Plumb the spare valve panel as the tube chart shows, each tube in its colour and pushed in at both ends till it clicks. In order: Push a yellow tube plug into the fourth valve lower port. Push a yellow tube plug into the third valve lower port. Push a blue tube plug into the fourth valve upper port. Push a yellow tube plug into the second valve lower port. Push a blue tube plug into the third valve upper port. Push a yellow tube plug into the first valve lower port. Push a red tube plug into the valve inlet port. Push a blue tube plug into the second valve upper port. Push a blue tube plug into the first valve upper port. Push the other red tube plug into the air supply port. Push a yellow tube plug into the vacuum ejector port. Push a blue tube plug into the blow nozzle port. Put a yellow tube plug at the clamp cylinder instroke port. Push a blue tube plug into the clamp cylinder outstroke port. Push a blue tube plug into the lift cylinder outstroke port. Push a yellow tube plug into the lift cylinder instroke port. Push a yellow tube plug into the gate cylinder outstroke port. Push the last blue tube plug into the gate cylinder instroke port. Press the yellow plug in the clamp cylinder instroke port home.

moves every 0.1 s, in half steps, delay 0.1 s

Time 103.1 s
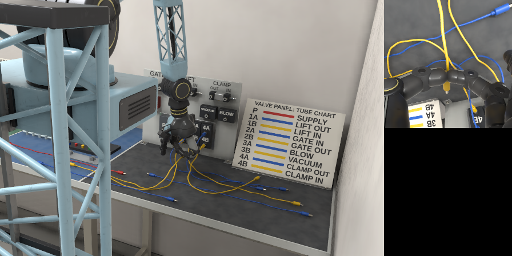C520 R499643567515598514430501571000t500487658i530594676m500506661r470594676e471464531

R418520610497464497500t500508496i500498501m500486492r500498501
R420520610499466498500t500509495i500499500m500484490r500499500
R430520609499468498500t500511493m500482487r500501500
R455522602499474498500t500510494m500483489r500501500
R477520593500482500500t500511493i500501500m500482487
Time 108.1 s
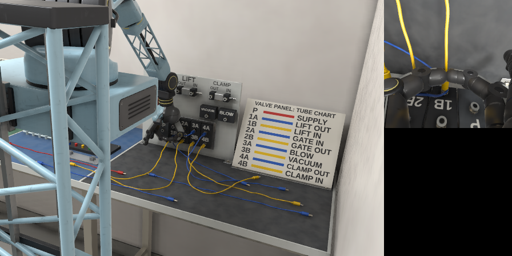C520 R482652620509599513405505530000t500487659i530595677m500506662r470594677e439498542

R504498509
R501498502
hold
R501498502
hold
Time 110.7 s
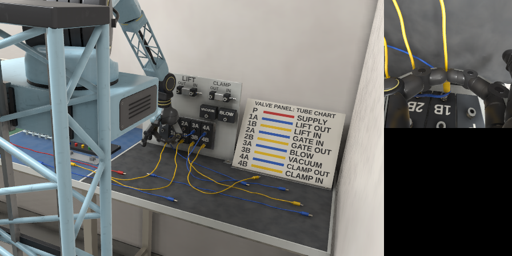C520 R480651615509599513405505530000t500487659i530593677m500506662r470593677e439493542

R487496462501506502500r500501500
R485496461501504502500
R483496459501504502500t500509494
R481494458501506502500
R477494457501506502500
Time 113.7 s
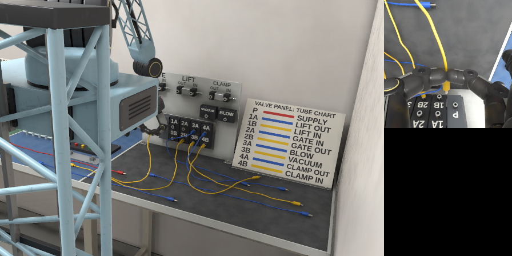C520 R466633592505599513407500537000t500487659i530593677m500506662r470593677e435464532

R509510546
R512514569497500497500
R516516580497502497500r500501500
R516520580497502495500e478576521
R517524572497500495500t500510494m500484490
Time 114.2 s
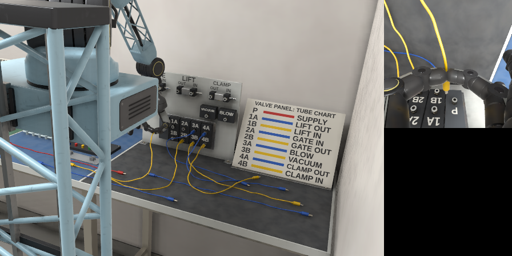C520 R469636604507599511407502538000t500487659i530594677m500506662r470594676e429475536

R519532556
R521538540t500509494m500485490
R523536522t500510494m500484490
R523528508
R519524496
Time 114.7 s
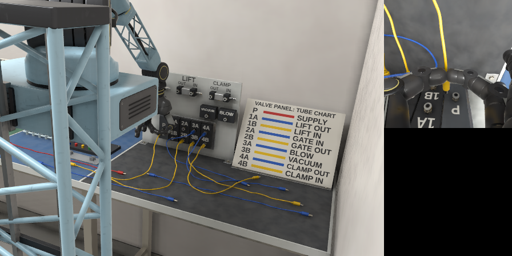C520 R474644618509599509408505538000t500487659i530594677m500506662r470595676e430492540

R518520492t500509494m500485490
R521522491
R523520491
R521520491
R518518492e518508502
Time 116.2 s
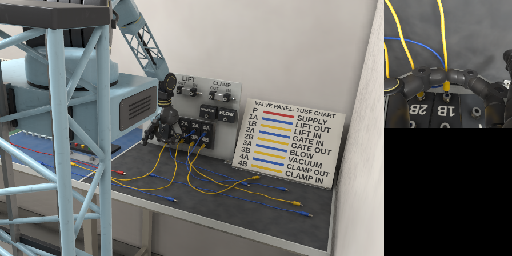C520 R481652616509599510408505539000t500487659i530594677m500506662r470595676e437497542

R506502510
R506500508
R504498507t500510494i500500499m500484489
R502498507t500511493m500482488
Rt500513492m500479486
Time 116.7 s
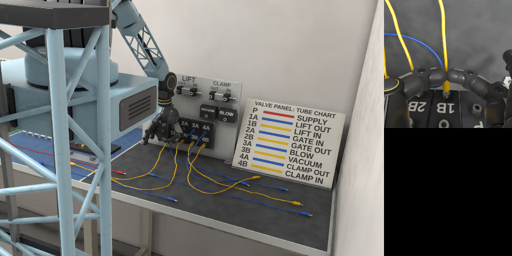C520 R481652618509599510408505540000t500487659i530594677m500506662r470595676e437500542

R503496505t500514491i500501500m500477484
Rt500516489m500475481
Rt500517488m500473479
hold
R501498504
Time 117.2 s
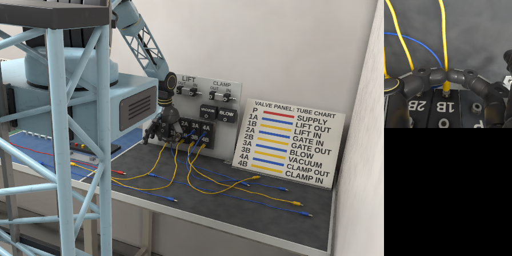C520 R482652619509599510408505540000t500487659i530595676m500506662r470595676e437500542

R504496509502500499500
R506494516504500499500
R508494518504500499500
R509494521
R509496521
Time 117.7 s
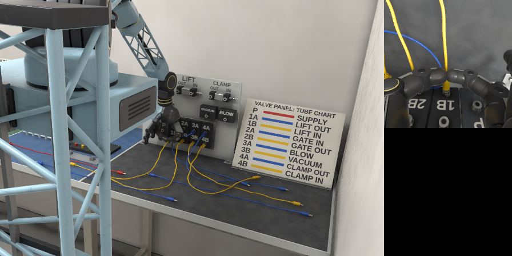C520 R482651620510599512409504540000t500487659i530595676m500506662r470595676e437500542

hold
R503496505
R499496496
R498496493
hold
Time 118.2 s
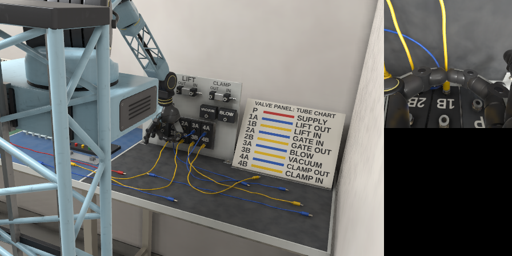C520 R482651620510599512409504540000t500487659i530595676m500506662r470595676e437499542

Rt500515490m500475482
Rt500517488m500473479
hold
Rt500517489m500474480
Rt500511492i500508496m500483486r500508496
Rt500499497i500517491m500500494r500517491
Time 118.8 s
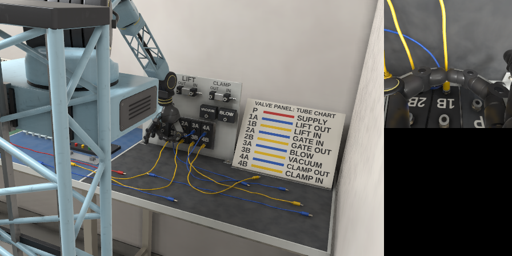C520 R482651620510599512408504540000t500487659i530595676m500506662r470595676e436499542

Rt500491500i500522487m500513497r500523486
Rt500490499i500519487m500514498r500520486
R500498500t500491500i500514489m500513501r500514489
Rt500496500m500506501
Rm500501500
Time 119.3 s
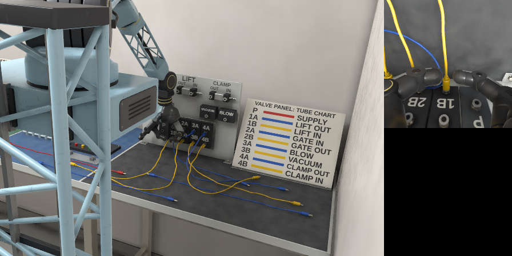C520 R482651620510599512408504540017t500479658i530620661m500519660r470621660e436499542

hold
Ri500501499
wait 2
R500498498
R495486486500502500500
R488470472502508500500e488452491
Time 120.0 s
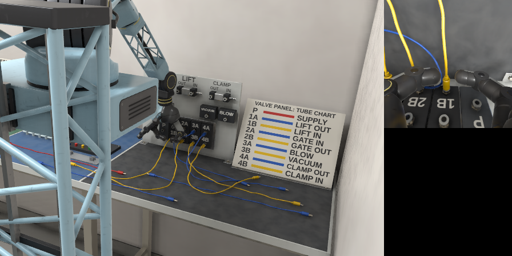C520 R482651620510599512408504540020t500477658i530625657m500521660r470624657e436499542

R478452456504522501500e471430485
R467444441504538501500e448424477
R445454429506552501500
R427472420506560501500
R411490417506564501500
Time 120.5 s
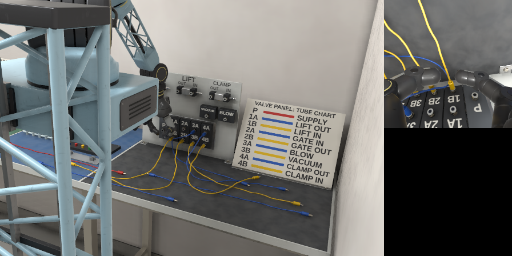C520 R473640606513598514424501565020t500477658i530625657m500520660r470624657e427483538

R405500417506562499500e375488457
R404504419506562499500e370498450
R406506420505560497500e366510443
R410508422505558497500e361526435
R415512428505556497500e361538429
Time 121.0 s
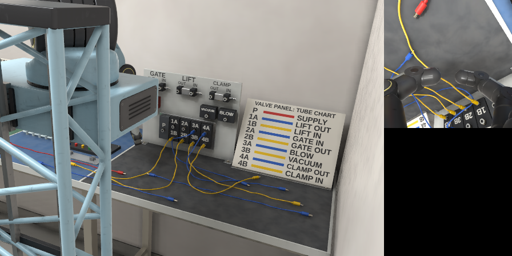C520 R450640585520597511470495595020t500477658i530625657m500520660r470624657e397479526

R427526437505556497500e376560435
R441546448503558495500e391582441
R463554466501550494500
R481550485501536496500
R495532497502518499500
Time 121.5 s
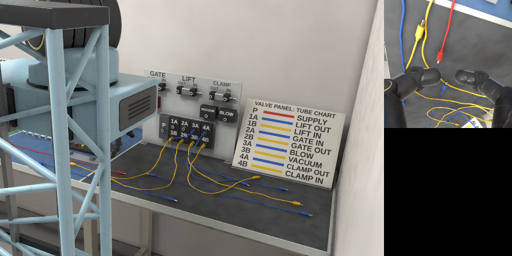C520 R435649573528596504516491598020t500477658i530625657m500520660r470624657e368494512

R502516499
R500502500500500500500
hold
hold
R503528497t500501500
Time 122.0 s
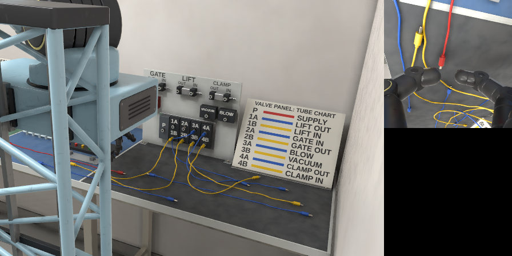C520 R435652572528596503521491597020t500477658i530625657m500520660r470624657e366500510

R505554495t500501499m500498499
R507572496t500503498i500496504m500495498r500496503
R504564501501500502500t500501500i500500501m500499500r500501500
R503550497t500503499i500497502m500497499r500498502e520530519
R502534499t500500501i500501499m500502502r500503498e511516513
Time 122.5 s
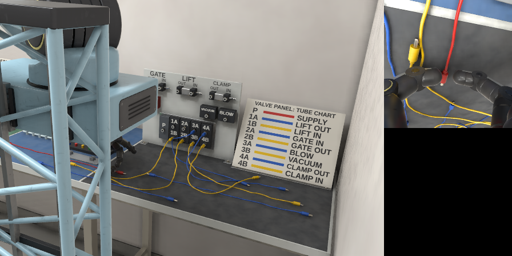C520 R436665572528596503522491597015t500479657i530623658m500518659r470623658e368510513

R500516500i500503497m500502501e507508506
Rt500498502i500505496e503504503
Ri500505496
Rt500497503i500503497
R500510500502500499500i500501499
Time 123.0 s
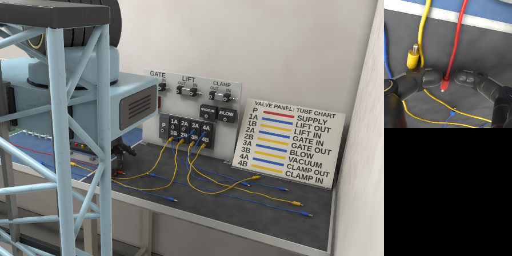C520 R436667572527596503521491597016t500480656i530624657m500519660r470625657e369511515

Rt500499503m500499500
R500506500t500503502m500495500
R501504502
R501504502t500503502m500495500
Rm500495500
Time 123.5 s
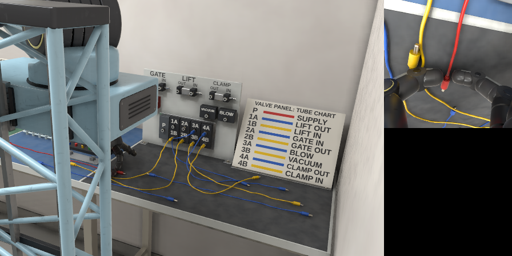C520 R436667571527596503521491597011t500481657i530623658m500515660r470625657e369511515

Rt500503501m500495500
Rt500503501m500495500
Rt500504501m500495500
Rm500495500
Rt500504501m500495500
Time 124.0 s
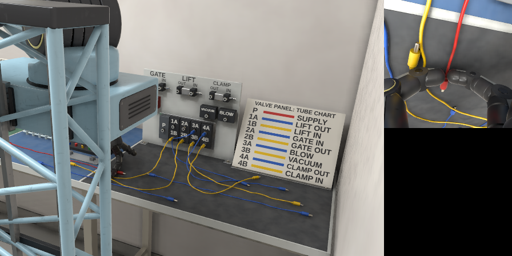C520 R436667571527596503521491597001t500484657i530623658m500508660r470625657e369511514

Rt500504501m500495500
Rt500502499i500501499m500495497
Rt500508496i500498502m500486491r500496503
Rt500514492i500494505m500478484r500492506
Rt500516491i500492507m500476482r500493506
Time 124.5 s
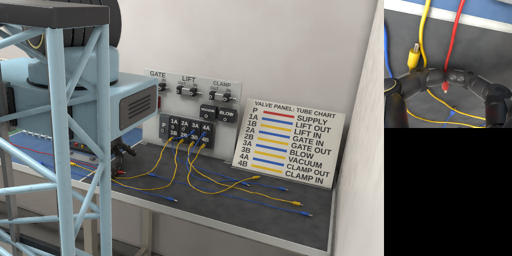C520 R436667571527596503521491597000t500484657i530621660m500505660r470622659e369511514

Ri500491507m500477483r500492506
R501504502i500493505r500492506
R501498502i500494504r500492506
R502488500r500492505
R502474499i500494504r500492505
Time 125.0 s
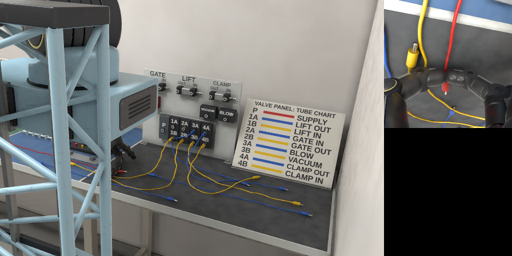C520 R436667572528596504521490597000t500485658i530612668m500505660r470610668e369511514

R500460498t500513493i500493504m500480486r500492505
R500448500t500509495i500492505m500485490r500492505
R500446500t500508496m500487492e494456490
R500462502i500495502r500498501
Ri500499500
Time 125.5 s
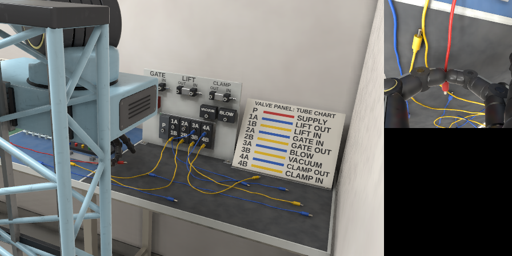C520 R436656572528596504521490597000t500485658i530602674m500506661r470599675e368503513

Ri500499500
Ri500497501
Rr500499500
R503496497500498500500i500496502
R505478487500490500500i500497501r500499500
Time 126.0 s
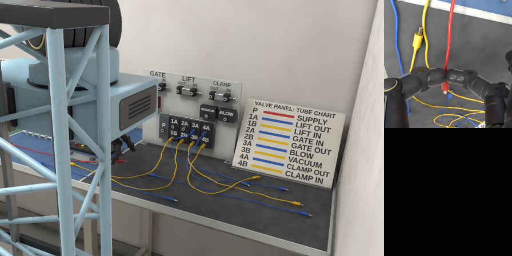C520 R436655572528596504521490597000t500485658i530597675m500506661r470599675e367501512

R511458474500482502500r500498501
R515438463500476502500t500509495m500486491r500497501e517412496
R521426456499472504500t500510494m500484489e524400494
R517424455499470504500t500512493m500481487e544388498
R520428460499470504500t500513492m500479485r500499500e565382505
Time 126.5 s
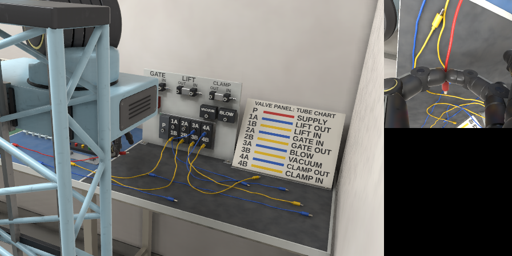C520 R439642564525597509503490600000t500485658i530594676m500506661r470595676e371484512

R521432464500470502500t500515491m500477483
R523434464498470501500t500516490m500475481
R521442474497468503500
R523456489497464503500e563440503
R526468504497464503500e517476496
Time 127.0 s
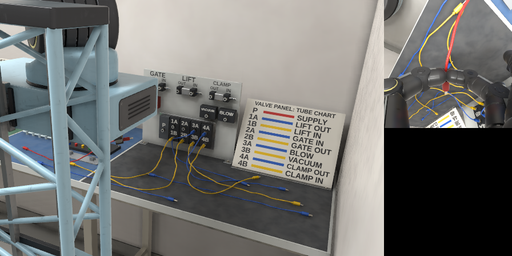C520 R443625556519597514475490596000t500486658i530594676m500506661r470594676e391456513

R525476514497460503500e485502492
R530492546497452505500e502524517
R542514580497446505500e532544545
R546538608497446505500e548564563
R540552617497450505500
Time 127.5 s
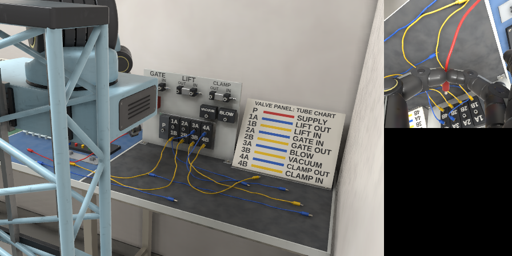C520 R452624567508598517439491579000t500486658i530594676m500506661r470594676e395457516

R533558619497452503500
R537558620497454503500
R539558621497454503500
R537554618499458504500
R532546605500470502500
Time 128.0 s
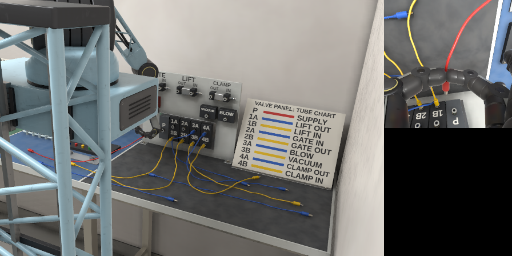C520 R460638597499599513412492547000t500486658i530594676m500506661r470594676e408479532

R530536590502480500500
R526526572502490500500
R523518557
R513508532
R505502512
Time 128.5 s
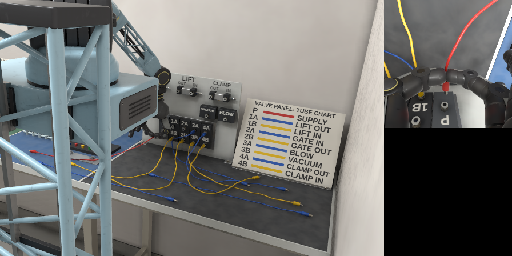C520 R467646616496599512407492536000t500486658i530594676m500506661r470594676e419499539

Rt500514491m500477483
R500500500502500500500t500511494i500498501m500482488r500498501
Rt500508496i500497501m500487492r500497501
Ri500498501r500498501
Ri500501500r500501500
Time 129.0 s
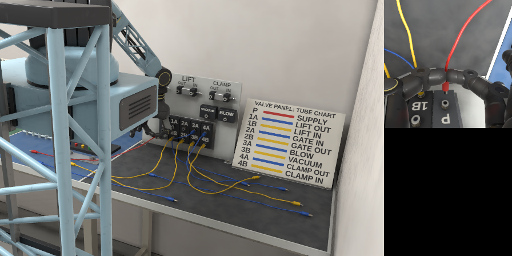C520 R467646617496599513407492536000t500486659i530592677m500506661r470592677e420499539

R500498502t500508495
R503494511500502500500
R507490520
R509490523498502501500
R508496518
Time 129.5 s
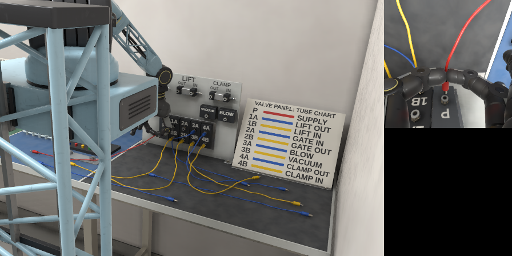C520 R468645620496599513407492537000t500486659i530594677m500506661r470594677e420500539

R507502514
R505504512
R506502510502500500500
R504500507
R505498505
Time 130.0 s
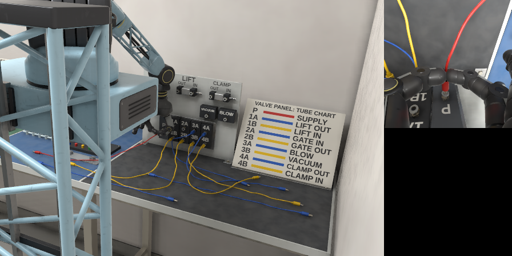C520 R470645623496599512408491538000t500486659i530594677m500506661r470594677e422503540

R502496507t500510494m500484489r500501500
Rt500511493m500482488
Rt500513492m500480486
Rt500514491m500478484
Rt500515490m500476482
Rt500516490m500475481
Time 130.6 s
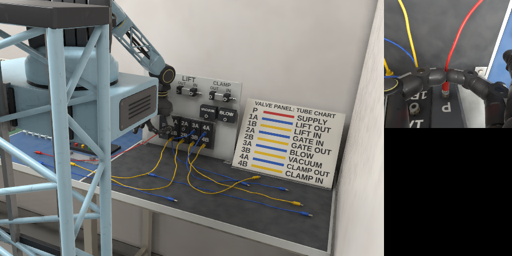C520 R470645624496599513408491538000t500486659i530594677m500506661r470595677e423504540

R501500502502500499500
R504500509507500498500
R506500516509500496500m500474481
R508498518509502496500
R509496521
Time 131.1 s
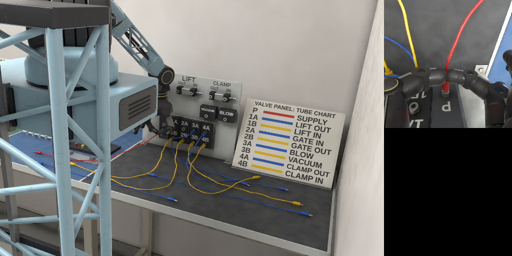C520 R470645624497599516408491537000t500486659i530594677m500506661r470595677e422503540

R509496523502500499500
R507498514
R503496503
R499498494
R499498494
